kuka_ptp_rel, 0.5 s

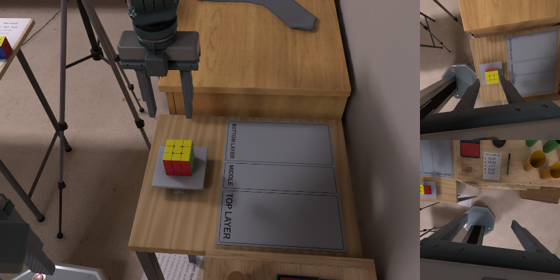R joints 100 36 -78 131 -72 98 -83, 422 -131 1197, 0 0 -100, 0 -100 0, 128. L joints 83 65 -86 130 -94 90 -20, 454 321 1043, 0 -1 -100, 100 8 0, 60. Torso joints 814. Base. Camera 648 -196 1603, -14 62 -77, 98 17 -5

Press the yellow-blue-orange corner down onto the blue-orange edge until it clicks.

R: PTP_REL {A1 0.01, A2 0.02, A3 0.01, A4 0.08, A5 0.01, A6 -0.02, A7 0.05}
L: PTP_REL {A1 0.51, A2 -0.21, A3 0.76, A4 -0.35, A5 0.91, A6 0.81, A7 -0.15}
